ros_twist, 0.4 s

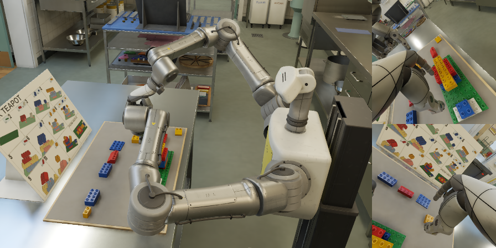R 632 -143 1007, 0 0 -100, 100 5 0, 39, tips 12 13 134, 16 89 136, 7 47 80, -11 43 71. L 551 2 952, 0 -1 -100, -8 100 -1, 47, tips 12 -7 134, 17 -94 135, 7 -47 73, -11 -44 65. Base. Camera 241 1046 1702, 14 -85 -50, -98 -18 3

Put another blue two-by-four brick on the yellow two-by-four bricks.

right_twist: {linear: {x: 0.116, y: 0.249, z: -0.019}, angular: {x: 0.00, y: 0.01, z: 0.00}}
right_gripper: {position: 0.040}
right_thumb: {thumb_x: 0.000, thumb_y: 0.000, thumb_z: 0.000}
right_index: {index_x: 0.000, index_y: 0.000, index_z: 0.000}
right_middle: {middle_x: 0.000, middle_y: 0.000, middle_z: 0.000}
right_ring: {ring_x: 0.000, ring_y: 0.000, ring_z: 0.000}
left_twist: {linear: {x: 0.171, y: 0.220, z: 0.001}, angular: {x: 0.00, y: 0.00, z: -0.02}}
left_gripper: {position: 0.046}
left_thumb: {thumb_x: 0.000, thumb_y: 0.000, thumb_z: 0.000}
left_index: {index_x: 0.000, index_y: 0.000, index_z: 0.000}
left_middle: {middle_x: 0.000, middle_y: 0.000, middle_z: 0.016}
left_ring: {ring_x: 0.000, ring_y: -0.001, ring_z: 0.007}
cmd_vel: {linear: {x: 0.000, y: 0.000}, angular: {z: 0.000}}
